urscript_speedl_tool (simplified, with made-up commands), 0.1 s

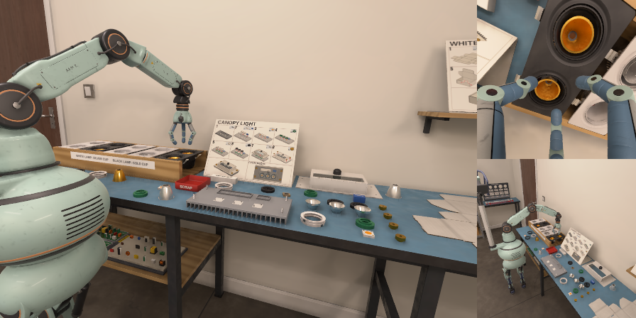R -267 193 1209, -1 100 0, -93 -1 38, 61, tips 0 -39 146, 34 20 146, -33 19 147. Base. Camera 1150, 1 22 98, 100 -3 0

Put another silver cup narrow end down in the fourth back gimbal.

speedl(in_tool([0.006, -0.003, -0.002, 0.00, 0.00, 0.00]), a=5)
rq_move(144)
set_thumb([0.000, 0.000, 0.000])
set_index([0.000, 0.000, 0.000])
set_middle([0.000, 0.000, 0.000])
set_base([0.000, 0.000, 0.00])
